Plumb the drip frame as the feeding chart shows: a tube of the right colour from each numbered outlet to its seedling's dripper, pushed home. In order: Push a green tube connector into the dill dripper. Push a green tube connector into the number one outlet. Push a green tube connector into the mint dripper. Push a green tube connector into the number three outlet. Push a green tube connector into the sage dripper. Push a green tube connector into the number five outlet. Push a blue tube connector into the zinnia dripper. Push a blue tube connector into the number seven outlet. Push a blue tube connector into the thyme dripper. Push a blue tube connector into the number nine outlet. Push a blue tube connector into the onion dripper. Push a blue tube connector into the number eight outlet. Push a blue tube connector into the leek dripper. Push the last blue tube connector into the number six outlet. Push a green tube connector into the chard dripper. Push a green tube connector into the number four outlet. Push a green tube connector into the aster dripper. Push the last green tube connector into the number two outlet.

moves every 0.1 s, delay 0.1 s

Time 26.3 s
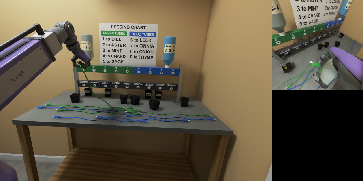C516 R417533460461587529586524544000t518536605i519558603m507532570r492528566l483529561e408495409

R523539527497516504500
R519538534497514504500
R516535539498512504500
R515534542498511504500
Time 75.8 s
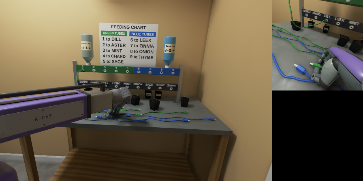C516 R455601450456590497494500600002t518532604i518565605m507534580r492529574l482530567e465556405

Rt500495500i501498500l501501502
Ri501496499m499502505r500501502
Rm499501503l500501501
Rt500500499m500501503l500501501
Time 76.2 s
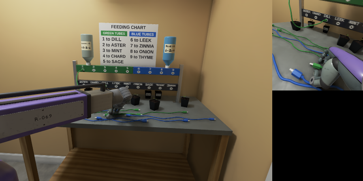C516 R455601450456590497494500600012t517525603i518568606m507535584r492531577l482531569e465556405

R500497499t500501500m500501501l500501501
R505485500t500502500m500501501l500501501
R513468500t500502500l500501501
R517463500t500502501
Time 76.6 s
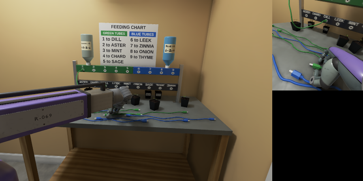C516 R456599450456590497494500600011t517526603i518568605m506536586r492531578l482532570e466554405

R515471499
R510483500
hold
hold
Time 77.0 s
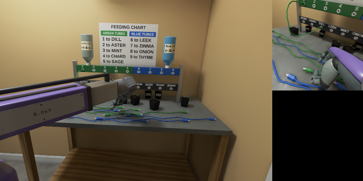C516 R462587450456590497494500600010t517527604i518568605m506536587r492531578l482532570e472544406

R500499499
hold
R500500500499499500500
R500500501498496500500
R499500503497493500500
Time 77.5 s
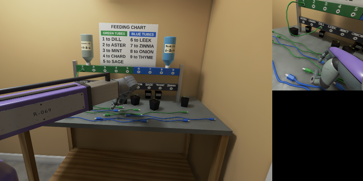C516 R462587450456590496493501600010t517527604i518568605m506536587r492531578l482532570e472544407

R499501504497492499500
R499501504497492499500
R500500503497494500500
R500499501498496500500
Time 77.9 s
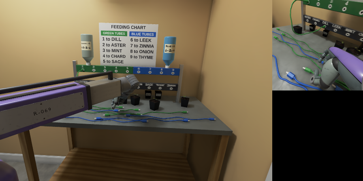C516 R462588452458590487481506598010t517527604i518568605m506536587r492531578l482532570e475543414

hold
hold
hold
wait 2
R500500500
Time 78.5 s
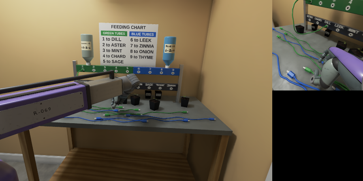C516 R462588452459590485479507598010t517527604i518568605m506536587r492531578l482532570e475543415

hold
hold
hold
R496506498500502500500
R492514496500503500500
